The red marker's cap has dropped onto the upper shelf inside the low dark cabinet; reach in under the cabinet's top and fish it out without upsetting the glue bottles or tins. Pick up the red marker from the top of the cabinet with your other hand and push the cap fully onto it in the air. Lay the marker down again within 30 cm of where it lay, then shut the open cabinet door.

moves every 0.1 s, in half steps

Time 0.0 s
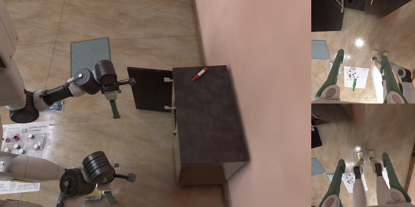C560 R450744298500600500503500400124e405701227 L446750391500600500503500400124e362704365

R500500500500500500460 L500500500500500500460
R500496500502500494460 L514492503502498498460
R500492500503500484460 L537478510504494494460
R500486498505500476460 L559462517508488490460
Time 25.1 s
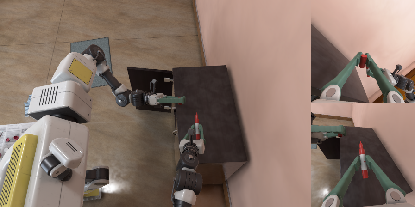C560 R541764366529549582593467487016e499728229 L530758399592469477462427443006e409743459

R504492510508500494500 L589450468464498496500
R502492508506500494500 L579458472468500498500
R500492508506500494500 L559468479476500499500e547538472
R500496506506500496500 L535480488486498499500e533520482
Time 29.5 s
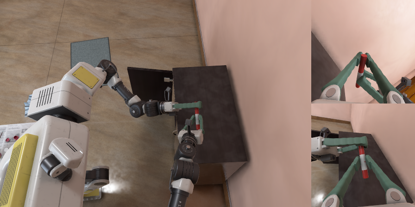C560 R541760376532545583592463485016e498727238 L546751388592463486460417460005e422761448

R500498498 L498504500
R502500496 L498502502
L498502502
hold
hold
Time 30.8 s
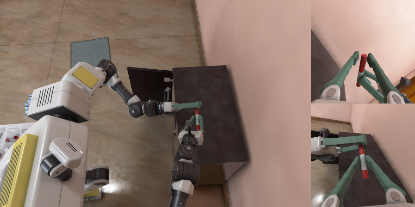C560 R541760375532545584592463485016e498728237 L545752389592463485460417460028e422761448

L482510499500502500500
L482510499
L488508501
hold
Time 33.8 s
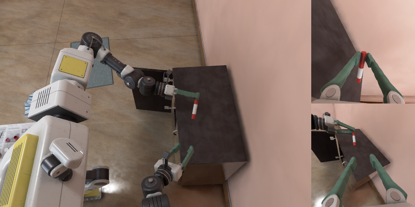C560 R522747333553544572584463461045e498722204 L545761406597519484509413452016e411725463

R475488443498516500500 L503520530506500538500
R484492465500510500500e500468494 L504522532508500538500
R493496484e498478500 L503522530508502538500
Re498490504 L503522530506500538500
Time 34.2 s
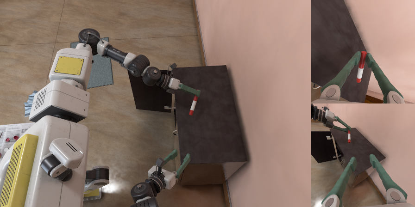C560 R519745326558544569581462455045e498716201 L546765413588545485531421448016e411720464

R500502502498500502500 L504524532506500540500
L504524532508500540500
L504524532508500540500
L502522532508500540500e579512478
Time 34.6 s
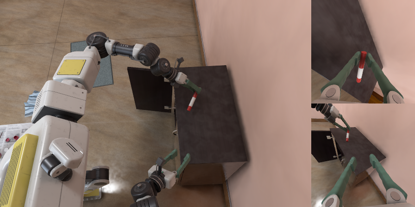C560 R519745327558545568582463456045e498716202 L547770420573568487551434445016e422723462

L502522532508500540500e587504474
L501522530508500540500
L501524530508500540500e594490463
L501520528508500538500e584474464
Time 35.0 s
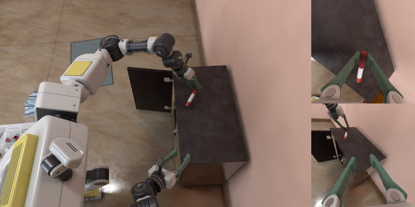C560 R519745327558545568582463456045e498715202 L547774427551586490567454442016e439723456

L501516522508500532500e569464469
L501514518507500526500e551450475
L501514518505500524500e545442476
L501512522505500524500e549438470
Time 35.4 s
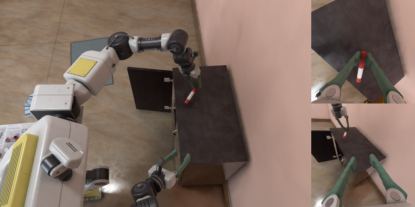C560 R519745326558545568582463456045e498715202 L547777431533594493574470440016e452713450

L499512522505500524500e548438466
L501514520505500526500e554440453
L499516522505500528500e565446441
L499516524507500528500e575446426
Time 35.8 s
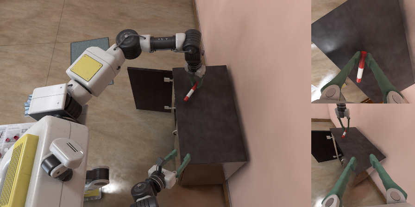C560 R519745326558545568582463456045e498716202 L547780435514599496578487439016e464701440

R500500500 L501520526507498526500e574468416
L503530520507498522500e568496417
L501546514505500514500e551516443
L500544508502500506500e525514475
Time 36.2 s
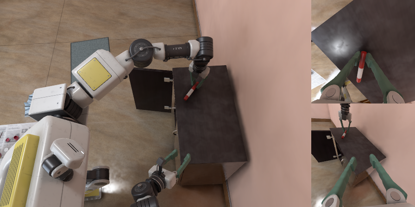C560 R519745327558545568582463456045e498716202 L548787439501600500580499440016e478698424

L498530504502500502533e506508492
hold
L502506500
hold
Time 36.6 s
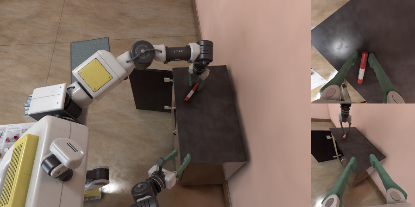C560 R519745326558545568582463456045e498716202 L548790439500600501580500440044e479699423

hold
hold
hold
hold
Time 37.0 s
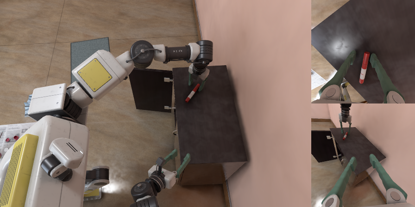C560 R519745327558545568582463456045e498716202 L548790439500600500580500439049e479699423

hold
L500462500
L496426504498500500490e494450496
L473424519494502494460e454444544
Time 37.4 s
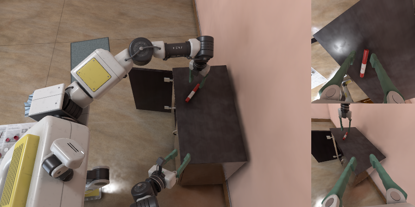C560 R519745327557545569582463456045e498716202 L547780440501600500579499439047e478694423

L446452539490506490460e416460590
L431482555485508487460e393482607
R500504500 L423510558485508487471
L421520560483510485500
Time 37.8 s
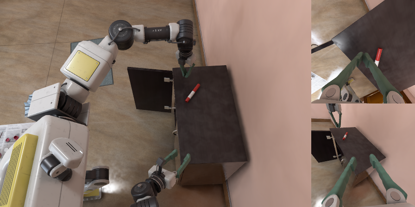C560 R519745326558545568582463456045e498716202 L532777451510599490575485435000e457690444

L415522562483510485500
L413522566483510485500
L415522564481510485500
L415522564481510485500e408548541
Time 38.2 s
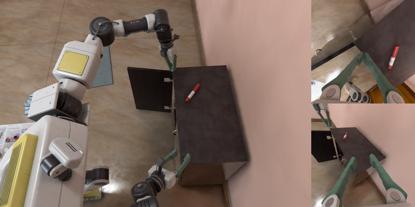C560 R519745327558545568582463456045e498716202 L514782465521595476567468433000e433698458

L413522564483510485500e417548528
L413524566483510485500e433540521
L413522566483510485500
L417522562483508485500
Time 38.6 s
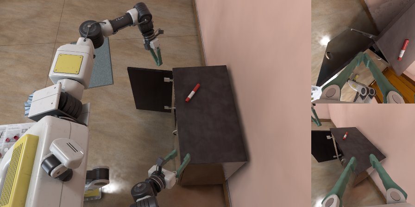C560 R519745327558545568582463456045e498716202 L495787479529588462557452434000e417707463

L421524558483508487500
L432528547487508489500
L448536537492508490500
L455542528492506492500
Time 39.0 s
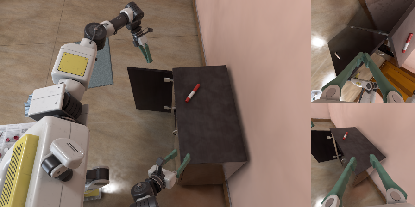C560 R519745327558545568582463456045e498716202 L481794489535581452549441436000e420710463

L463548524494504494500
L473558517496504496500
L478568509496502496500
L486566503
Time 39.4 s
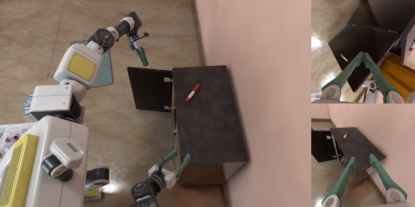C560 R519745326558545568582463456045e498716202 L475807492536578448546437437000e426717461

L494556500
L500536500
L500516500
hold
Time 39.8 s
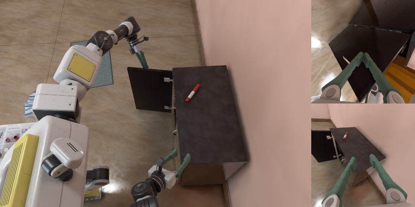C560 R519745327558545568582463456045e498716202 L475813492536578449546437437000e424722462

hold
hold
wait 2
L502500500
L502500500500502500500
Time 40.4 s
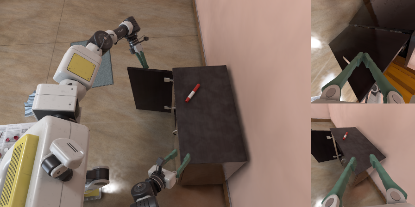C560 R519745327558545568582463456045e498716202 L475813492536578449546437437000e423721462

hold
hold
hold
L495502482500498500500e445476513
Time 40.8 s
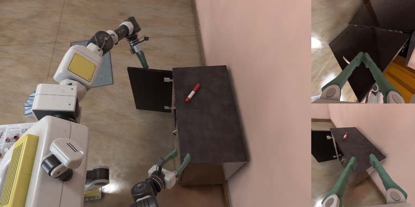C560 R519745327558545568582463456045e498716202 L475814491536578449546437437000e424722462

L492502466502496498500e401470521
L492496460504496496500e393472517
L494496458508496498500e394468511
L498494458508494496500e402470505
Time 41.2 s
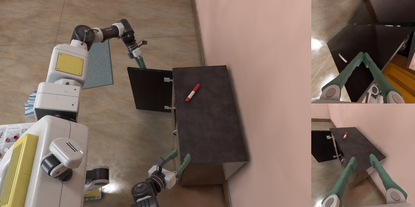C560 R519745327558545568582463456045e498716202 L474814483538579453547439436000e404715465

L496496454508494494500e412476498
L494500452508492494500e418484494
L495502446510490494500e417488490
L501500440514488493500
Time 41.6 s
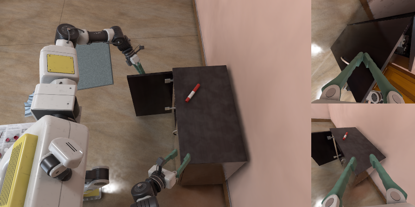C560 R519745327558545568582463456045e498716202 L473814472545581462548442434000e385711464

L505500432516486491500
L514498423517484489500
L520500417519482489500
L532500416521482487500e467510490
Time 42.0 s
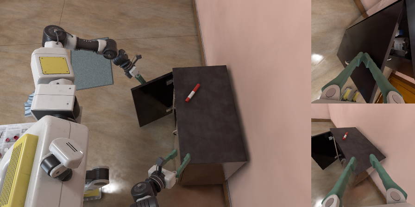C560 R519745327558545568582463456045e498716202 L477814455555581480553448433000e371710461

L540500422521482487500
L547500428519482489500
L553500433519482489500
L559500439521482489500
